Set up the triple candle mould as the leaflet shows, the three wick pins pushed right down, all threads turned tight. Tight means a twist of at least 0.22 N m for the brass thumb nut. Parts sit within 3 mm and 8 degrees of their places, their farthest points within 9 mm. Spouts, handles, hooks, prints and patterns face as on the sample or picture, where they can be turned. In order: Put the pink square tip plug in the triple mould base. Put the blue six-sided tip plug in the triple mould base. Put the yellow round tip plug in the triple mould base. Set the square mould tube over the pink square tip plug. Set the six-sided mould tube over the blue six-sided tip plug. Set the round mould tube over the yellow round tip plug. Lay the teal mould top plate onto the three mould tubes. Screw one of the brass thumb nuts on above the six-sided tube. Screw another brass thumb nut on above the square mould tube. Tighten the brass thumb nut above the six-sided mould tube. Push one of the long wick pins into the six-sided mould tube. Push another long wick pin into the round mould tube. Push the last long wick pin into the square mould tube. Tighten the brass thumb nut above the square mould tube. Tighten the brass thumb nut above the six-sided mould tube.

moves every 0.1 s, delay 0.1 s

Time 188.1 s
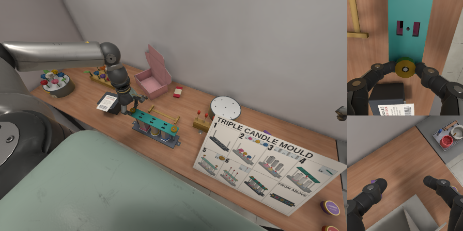C557 R645597308553581526552493415052t500464645i523603629m500534646r477603629e631516224 L443646359500600500436500423023t500522644i523404634m500481646r477407637e384547325 E529556

L500498499500554500500i500507505r500504502
L500498499500554500500i500507504r500503502
L500498498500554500500i500507504m500544472r500502501
L500498498501554500500i500507504r500505503
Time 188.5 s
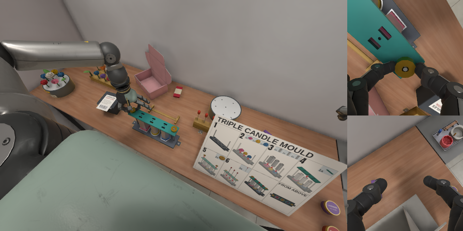C557 R645596308553581526552493415052t500464645i523603629m500534646r477603629e631516224 L443645359500600500400500492023t500522644i523412640m500481646r477410639e384546325 E529556

L501498498501555500500i500507504r500505503e502497503
Re501504502 L501498498500554500500i500507504r500505503
L501499498500554500500e503498502
L501498498501553500500
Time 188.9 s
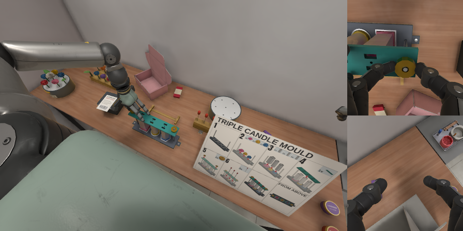C557 R645597308553581526552493415052t500464645i523603629m500534646r477603629e631517224 L443645359500600500426500567023t500522644i523420644m500481646r477416643e384546325 E529556

L501498498501554500500
L500499498500554500500
L500498498500554500500e502497502
L501498498501554500500
